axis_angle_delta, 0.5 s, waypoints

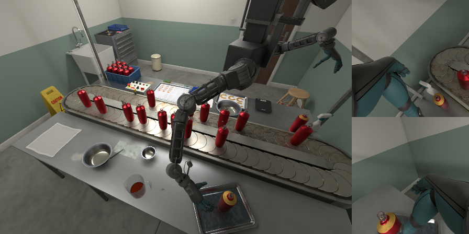R 211 -735 1035, 52 58 -63, 76 -65 2, 96, tips 15 -13 123, 21 106 124, 4 106 126, -13 107 122. L 427 386 1348, 0 0 -100, -100 0 0, 96, tips 15 12 123, 21 -106 124, 4 -106 125, -13 -107 122. Base. Camera 254 -1032 1837, -47 54 -70, 77 64 -1

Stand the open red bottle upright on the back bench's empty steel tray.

done
